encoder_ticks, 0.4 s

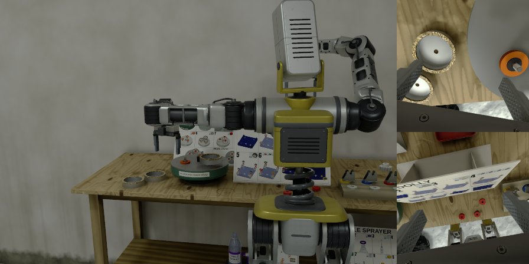R joints 137 5 -125 65 -37 90 -136, 478 -42 382, 1 0 -100, 0 -100 0, 110. L joints 87 85 -89 82 90 -88 -26, 380 556 144, 0 1 -100, -38 -93 -1, 110. Torso joints 450. Base. Camera -1278 116 594, 96 17 -21, 17 -99 -3
3606,2110,624,2786,1628,3071,502,110,3035,3020,1040,2982,3066,1048,1756,110,450,0,0,2048

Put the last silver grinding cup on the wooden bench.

3606,2110,624,2786,1627,3071,502,110,3030,3029,1075,3202,3073,1015,2074,110,450,0,0,2048
